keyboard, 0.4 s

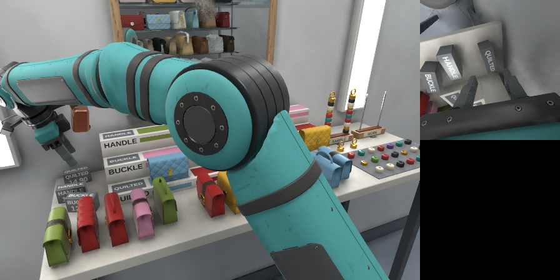R -383 343 696, 24 92 30, -43 -17 88, 51. Base. Camera 436, -1 40 92, 100 1 0

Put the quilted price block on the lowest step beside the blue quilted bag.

> a3 f41 w7
